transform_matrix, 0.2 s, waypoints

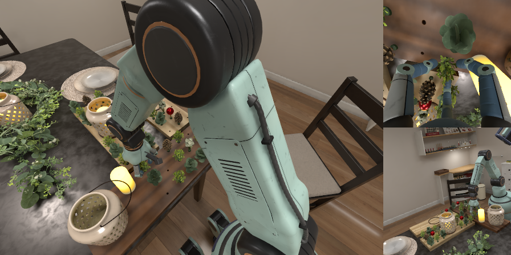R 399 85 74, 6 1 -100, 17 99 2, 43, tips 0 -30 146, 25 15 146, -25 15 146. Base. Head -42 50. Camera 35 158 676, 48 -43 -76, -67 -74 0
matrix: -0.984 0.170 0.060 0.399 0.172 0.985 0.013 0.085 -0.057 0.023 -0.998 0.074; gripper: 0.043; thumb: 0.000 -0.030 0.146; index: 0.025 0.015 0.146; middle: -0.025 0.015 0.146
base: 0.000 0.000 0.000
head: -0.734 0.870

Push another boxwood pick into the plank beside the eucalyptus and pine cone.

matrix: -0.983 0.171 0.061 0.399 0.172 0.985 0.013 0.085 -0.058 0.024 -0.998 0.080; gripper: 0.028; thumb: 0.000 -0.018 0.142; index: 0.011 0.006 0.140; middle: -0.010 0.006 0.139
